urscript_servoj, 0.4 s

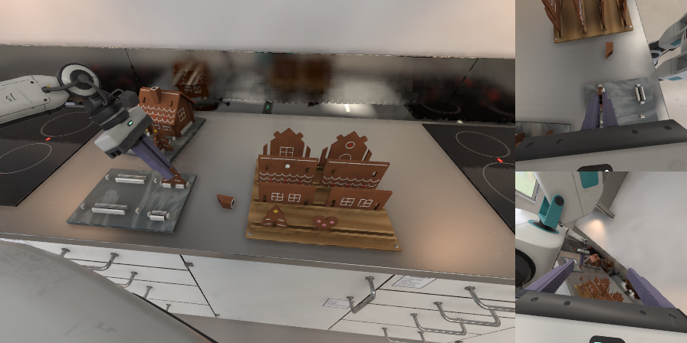R joints 19 50 61 132 -40 88 -21, 234 -238 414, 36 93 -7, 88 -32 35, 128. L joints 36 90 -39 99 -67 75 -65, 407 420 56, 15 -41 -90, -94 -34 0, 7. Torso joints 390. Base. Head 25 44. Camera 144 35 455, 64 31 -70, 43 -90 0
servoj([0.3293, 0.8657, 1.0565, 2.3120, -0.7024, 1.5335, -0.3654]) # right
rq_move(0) # right
servoj([0.6223, 1.5724, -0.6826, 1.7194, -1.1644, 1.3067, -1.1429]) # left
rq_move(241) # left
set_torso([0.390])
set_base([0.000, 0.000, 0.0000])
set_head([0.4428, 0.7766])

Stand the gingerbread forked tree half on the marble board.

servoj([0.6214, 1.5724, -0.6835, 1.7196, -1.1649, 1.3048, -1.1434]) # left
rq_move(221) # left
set_base([0.000, 0.000, 0.0001])
set_head([0.4419, 0.7751])
